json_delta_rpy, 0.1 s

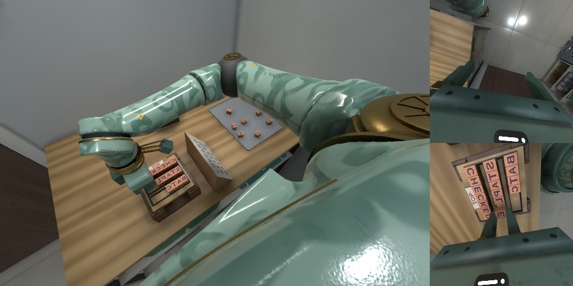R 375 -13 120, 0 0 -100, -100 8 0, 21. L 334 462 348, 0 0 -100, 0 100 0, 110. Base. Head -40 56. Camera 129 -46 559, 43 -36 -83, -65 -76 0

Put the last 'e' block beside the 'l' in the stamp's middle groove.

{"right": {"position": {"x": -0.4, "y": -0.5, "z": -1.5}, "grip": 0.00}}
